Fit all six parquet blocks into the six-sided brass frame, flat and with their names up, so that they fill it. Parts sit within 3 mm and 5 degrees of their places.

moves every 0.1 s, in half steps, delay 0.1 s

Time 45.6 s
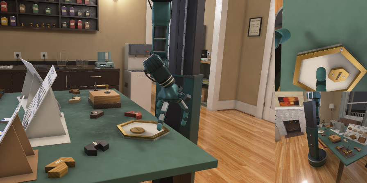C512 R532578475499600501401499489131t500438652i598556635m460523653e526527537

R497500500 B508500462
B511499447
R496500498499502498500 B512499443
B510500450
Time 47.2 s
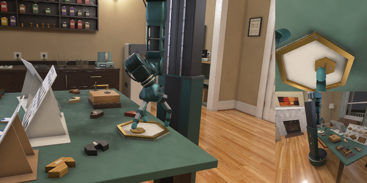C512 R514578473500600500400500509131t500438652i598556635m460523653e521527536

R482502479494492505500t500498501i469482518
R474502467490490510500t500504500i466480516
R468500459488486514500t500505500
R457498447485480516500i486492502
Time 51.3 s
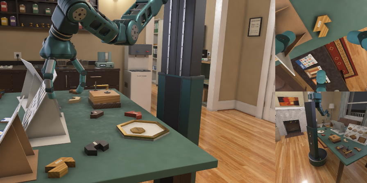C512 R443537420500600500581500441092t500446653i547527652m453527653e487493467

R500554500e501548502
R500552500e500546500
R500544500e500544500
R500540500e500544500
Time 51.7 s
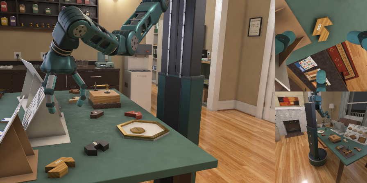C512 R443548419500600500581500441092t500446653i547527652m453527653e487502467

R500544500e500544500
R500544500e500544500
R500544500e500544500
R500542500e500544500
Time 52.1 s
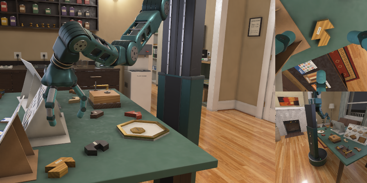C512 R443557419500600500581500441092t500446653i547527652m453527653e487511467

R500542500e500544500
R500544500e500544500
R500544500e500544500
R500542500e500544500
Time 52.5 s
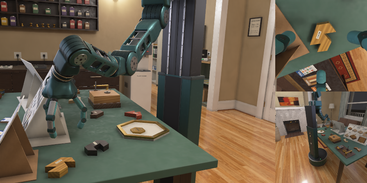C512 R443566419500600500581500441092t500446653i547527652m453527653e487520467

R500542500e500544500
R500540500e500544500
R500532500e499542498
R500520500e499530498
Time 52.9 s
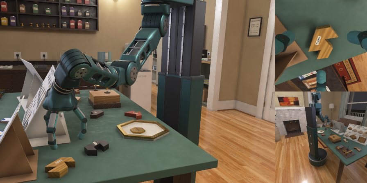C512 R443575419500600500581500441092t500446653i547527652m453527653e487529467

hold
hold
hold
hold
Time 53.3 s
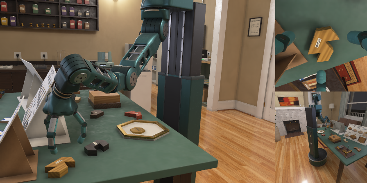C512 R443577419500600500581500441092t500446653i547527652m453527653e487533467

hold
Rt500516500i501501500m489506500
Rt500517500
Rm490506499
Rm492504500
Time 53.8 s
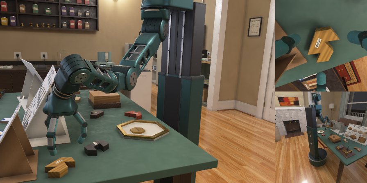C512 R443577419500600500581500441090t500458653i548528652m446531653e487533467

Rm494504500
hold
hold
hold
hold
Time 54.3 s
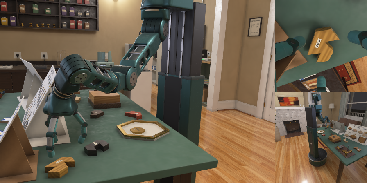C512 R443577419500600500581500441094t500463653i548528652m437536653e487533467

R498514494
R498530487
R497544482
R497550482
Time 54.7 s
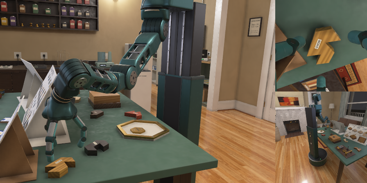C512 R443581418500600500581500441094t500463653i548528652m437536653e486532466

R499546488
R500538497
R500526500
R500518500
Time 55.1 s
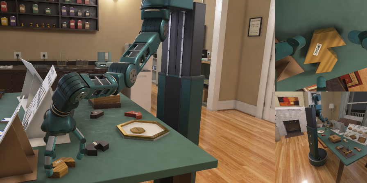C512 R443590416500600500581500441094t500463653i548528652m437536653e486530465

R500508500
hold
hold
R500500500t500505500i494496500m504498500
hold
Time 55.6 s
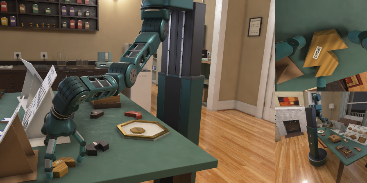C512 R443592416500600500581500441094t500463653i548528652m437536653e486530465

Rt500506500i494497500m504498500
Rt500506500i495497500m503498500
Rm503498500
Rm503498500
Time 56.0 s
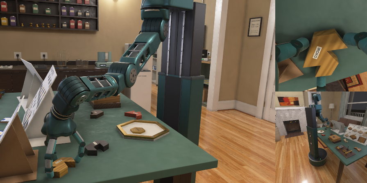C512 R443592416500600500581500441079t500471653i541524653m442533653e486530465

Rt500502499i496498500
Rt500503499i495497500m503498500
Rt500504498i494497499m504498500
Rt500505498m505497500
Rt500506498i494497499
Rt500506499m506497501
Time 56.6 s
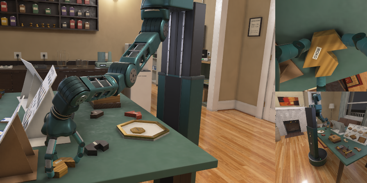C512 R443592416500600500581500441076t500472652i539523653m444532652e486530465

hold
R500494500e500494500
R500484500e500484500
R500472500e500472500
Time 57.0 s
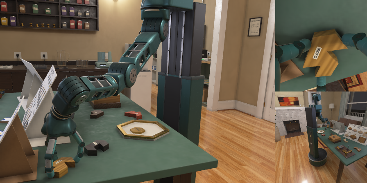C512 R443591416500600500581500441075t500473653i540523653m444532653e486528465

R500462500e500462500
R500452500e500458500
R500446500e501458502
R501450502e501460502
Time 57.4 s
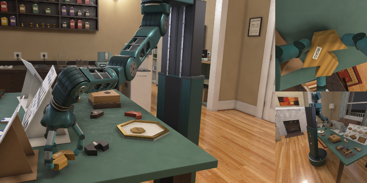C512 R443584416500600500581500441075t500473653i540523653m444532653e486523464

R501456502e500458500
R501458502e500456500
R500456500e500454500
R500454500e500454500
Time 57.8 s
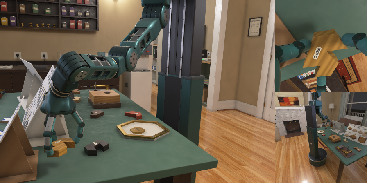C512 R443574416500600500581500441075t500473653i540523653m444532653e486514465

R500454500e500456500
R500456500e500456500
R500456500e500456500
R500456500e500456500
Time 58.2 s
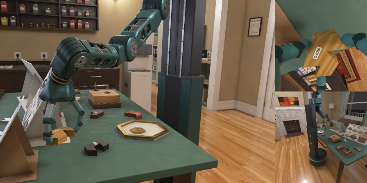C512 R443564416500600500581500441075t500473653i540523653m444532653e486502465

R500458500e500458500
R498458501e500460500
R500458500e500460500
R500460500e500460500
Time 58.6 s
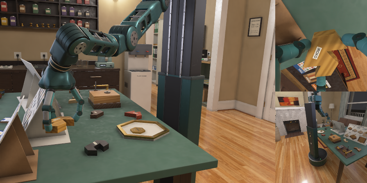C512 R443556416500600500581500441075t500473653i540523653m444532653e486496465

R500462500e500460500
R500460500e500460500
R500460500e500460500
R501462502e500460500
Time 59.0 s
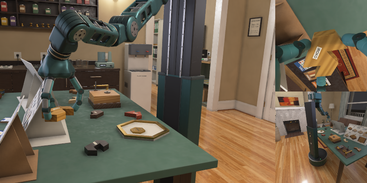C512 R443548416500600500581500441075t500473653i540523653m444532653e486488465

R501468502e500458500
R500478500e500464500
R500490500e500482500
hold
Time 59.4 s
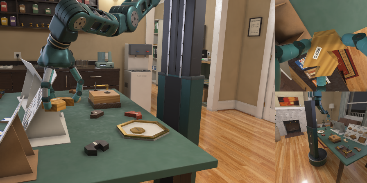C512 R443542416500600500581500441075t500473653i540523653m444532653e486480465

hold
hold
hold
R506510501496504501500
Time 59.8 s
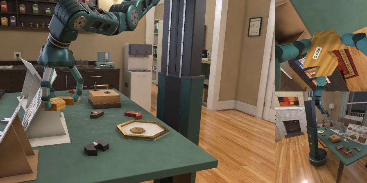C512 R443542416500600500581500441075t500473653i540523653m444532653e486479465

R514524502490508500500
R524540505486512498500
R529548506482518499500
R538560512476524498500
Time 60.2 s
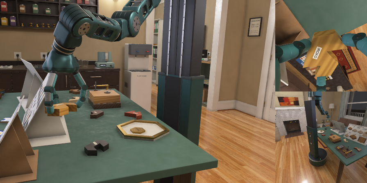C512 R447549416500600491576494435075t500473653i540523653m444532653e489487469

R549570519472528498500
R560576531468534496500
R571574542465538493500
R579564554463542490500
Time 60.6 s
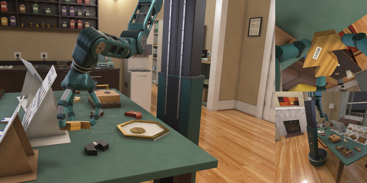C512 R456562420498596473561480424075t500473653i540523653m444532653e495500480

R583552563465544489500
R585536569468546486500
R585524572471546484500
R584514575473546480500
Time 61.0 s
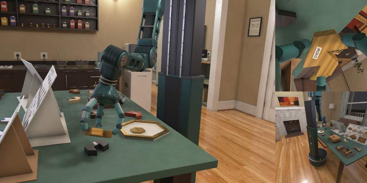C512 R473571433493587452533456416075t500473653i540523653m444532653e507515504

R587506578476544478500
R584496577481544477500
R584492577486546473500
R584492575492546471500
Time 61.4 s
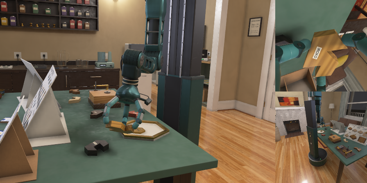C512 R491572448488580441498441419075t500473653i540523653m444532653e518520527

R586494573498544470500
R586500571504544468500
R587504568510544466500
R587510568518540467500
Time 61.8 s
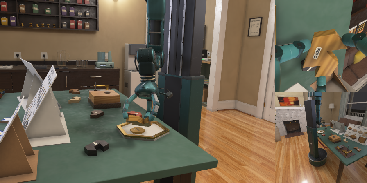C512 R508571464486583445460445427075t500473653i540523653m444532653e522519545

R587516568526538468500
R586520566533534471500
R581522567538530474500
R573520563542526479500
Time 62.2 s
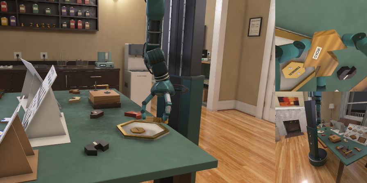C512 R526574479492593465432469433075t500473653i540523653m444532653e519517553

R564518560541520485500
R551512549535514490500
R537508540527510493500
R523506525519508496500
